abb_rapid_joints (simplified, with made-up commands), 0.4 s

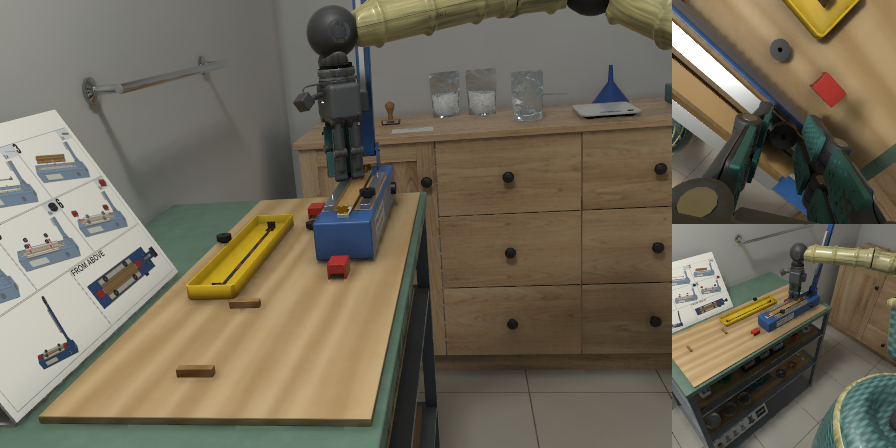R joints 120 37 61 85 115 83 -2, 840 -227 102, 0 0 -100, 67 -74 0, 31. Torso joints 422. Base. Camera 331 887 353, 42 -87 -28, -91 -41 -10
MoveAbsJ [120.5,37.1,60.9,85.0,114.7,83.2,-1.7], v10, fine, tool0;
g_MoveTo 31.3;
Set_torso [421.9];
Set_base [0.0,0.0,0.0];

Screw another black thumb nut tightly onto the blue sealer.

MoveAbsJ [117.4,38.5,65.9,85.1,111.7,85.9,-48.5], v50, fine, tool0;
Set_base [0.0,0.1,0.0];
